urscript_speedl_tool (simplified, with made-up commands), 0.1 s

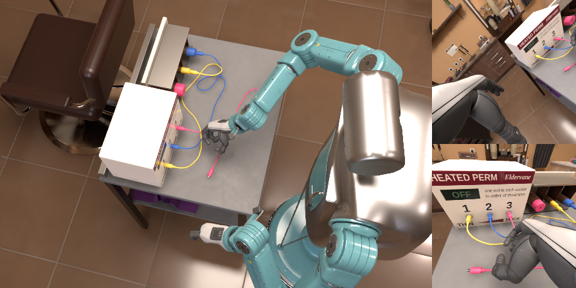R -75 1584 610, -26 81 -52, -68 22 69, 12, tips 17 28 106, 18 66 108, 6 43 74. L -56 1426 276, 2 100 -1, 97 -2 -24, 96, tips 15 12 123, 21 -106 124, 4 -106 125. Base. Camera 1655, -4 93 37, 100 4 0

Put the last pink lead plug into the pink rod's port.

right: speedl(in_tool([0.011, -0.036, 0.071, -0.03, -0.30, -0.87]), a=5)
right: rq_move(223)
right: set_thumb([0.000, 0.000, 0.000])
right: set_index([0.000, 0.000, 0.000])
right: set_middle([0.000, 0.000, 0.000])
left: speedl(in_tool([0.000, 0.000, 0.000, 0.00, 0.00, 0.00]), a=5)
left: rq_move(0)
left: set_thumb([0.000, 0.000, 0.000])
left: set_index([0.000, 0.000, 0.000])
left: set_middle([0.000, 0.000, 0.000])
set_base([0.000, 0.000, 0.00])
